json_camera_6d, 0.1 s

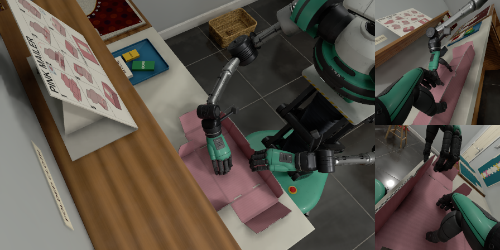R 124 132 1165, -3 52 85, 44 77 -46, 73, tips 15 3 125, 21 91 125, 3 91 125, -12 92 122, -27 93 108. L 260 136 1089, -39 39 83, 89 38 24, 47, tips 15 -14 125, 21 -76 126, 4 -77 125, -12 -77 121, -27 -79 109. Base. Camera 1884, 1 -51 -86
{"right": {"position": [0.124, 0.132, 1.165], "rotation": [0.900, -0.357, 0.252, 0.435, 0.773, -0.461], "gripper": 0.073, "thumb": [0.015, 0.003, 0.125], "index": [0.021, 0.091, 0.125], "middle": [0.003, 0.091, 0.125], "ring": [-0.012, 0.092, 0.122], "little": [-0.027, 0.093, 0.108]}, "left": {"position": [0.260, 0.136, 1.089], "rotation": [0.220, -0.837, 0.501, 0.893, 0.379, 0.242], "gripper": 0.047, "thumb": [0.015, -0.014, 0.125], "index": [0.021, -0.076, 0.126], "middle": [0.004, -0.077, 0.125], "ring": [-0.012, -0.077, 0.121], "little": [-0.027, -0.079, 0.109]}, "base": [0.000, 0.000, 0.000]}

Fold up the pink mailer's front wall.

{"right": {"position": [0.125, 0.136, 1.176], "rotation": [0.897, -0.367, 0.245, 0.441, 0.772, -0.458], "gripper": 0.072, "thumb": [0.015, 0.003, 0.125], "index": [0.021, 0.090, 0.125], "middle": [0.004, 0.091, 0.125], "ring": [-0.013, 0.091, 0.122], "little": [-0.028, 0.094, 0.108]}, "left": {"position": [0.228, 0.156, 1.087], "rotation": [0.116, -0.853, 0.509, 0.953, 0.241, 0.185], "gripper": 0.030, "thumb": [0.013, -0.024, 0.124], "index": [0.021, -0.076, 0.126], "middle": [0.004, -0.076, 0.125], "ring": [-0.012, -0.076, 0.121], "little": [-0.027, -0.079, 0.109]}, "base": [0.000, 0.000, 0.000]}
